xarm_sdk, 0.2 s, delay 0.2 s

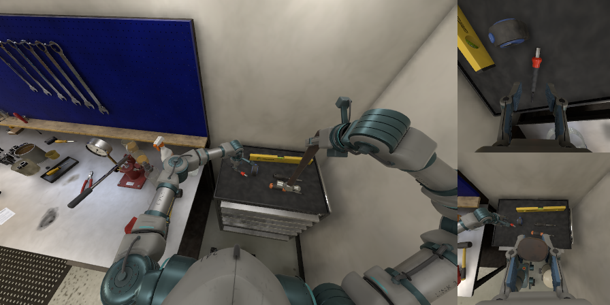R 444 -224 574, 61 5 -79, 7 -100 -1, 31. L 622 30 133, 18 -9 -98, -89 41 -20, 45. Base. Head 8 50. Camera 63 7 943, 63 10 -77, 15 -99 0
right.set_servo_cartesian([444.3, -223.6, 574.0, -179.4, -37.5, 3.5])
right.set_gripper_position(272)
left.set_servo_cartesian([621.6, 30.0, 133.0, -168.4, -0.5, -114.7])
left.set_gripper_position(402)
base.move(0.0, 0.0, 0.0)
head.move(8.5, 50.4)

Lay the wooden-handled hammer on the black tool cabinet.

right.set_servo_cartesian([453.9, -216.0, 567.2, -178.9, -37.7, 16.8])
right.set_gripper_position(189)
left.set_servo_cartesian([604.6, 23.7, 146.0, -165.9, -18.1, -113.2])
left.set_gripper_position(437)
base.move(0.0, 0.1, 0.0)
